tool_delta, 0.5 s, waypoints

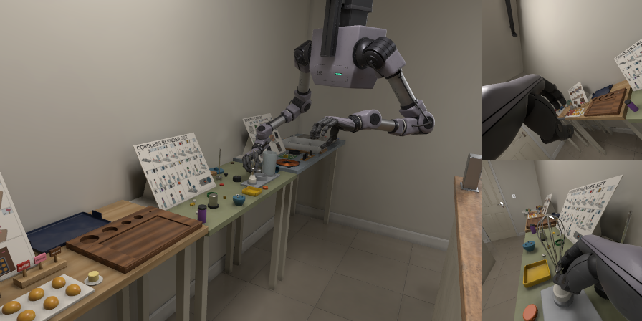R 93 526 1805, 19 73 -65, -91 -11 -39, 5, tips 17 38 124, 21 58 126, 5 57 125, -12 43 56, -28 40 50. L 297 249 1279, -59 74 -32, 73 66 18, 40, tips 15 -19 124, 23 -74 125, 5 -75 125, -13 -75 122, -34 -75 109. Base. Camera 1393, 1 26 97, 100 -6 0

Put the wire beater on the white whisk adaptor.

R493494506497504498495t504539478i498476489m500482490r500500500l500500500 L499500499500500500499t500500500i500500500m500501500r500500500l500500500 B500500500
